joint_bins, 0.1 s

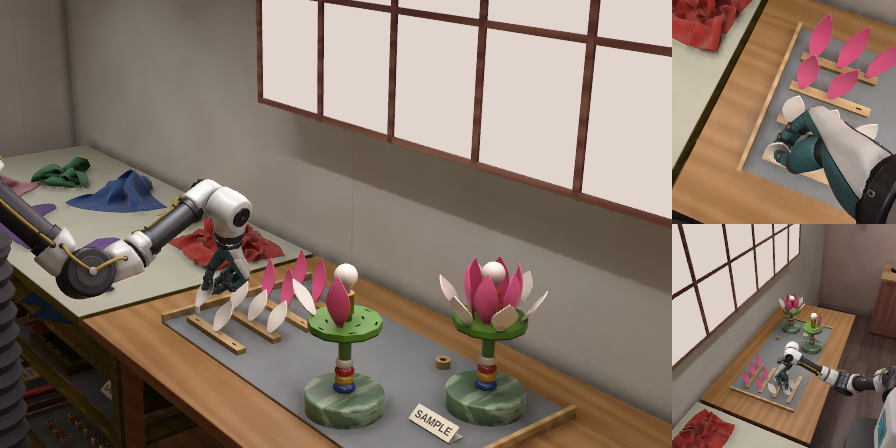R joints 29 28 85 45 -103 25, 488 -332 91, -41 46 -79, 85 -12 -51, 0, tips 15 37 124, 23 51 125, 7 51 125, -10 41 61, -22 40 55. Torso joints 368. Base. Camera -727 -1859 915, 68 65 -33, 69 -72 1

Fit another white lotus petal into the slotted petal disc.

127 133 131 131 127 138 0 128 128 128 128 128 128 128 128 128 128 128 128 128 128 128 128 128 128 128
